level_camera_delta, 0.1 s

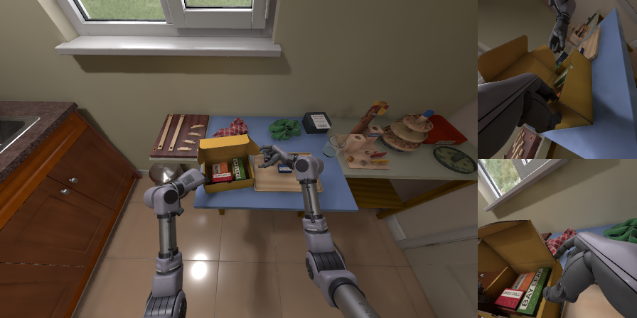R 94 586 427, -84 55 -3, -7 -5 100, 38, tips 15 10 124, 24 82 125, 5 44 74, -11 40 66, -27 37 59. L -160 655 345, 16 88 45, -76 40 -52, 0, tips 10 -42 121, 21 -57 126, 5 -44 63, -12 -42 56, -28 -39 51. Base. Head -6 54. Camera 718, 0 81 59, 100 0 0

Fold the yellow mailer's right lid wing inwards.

R478500488499498500499t500500500i500498500m500500499r500500500l500501500 L503514497498500500500t507492498i499519493m500500500r500500500l500500501 B500500500
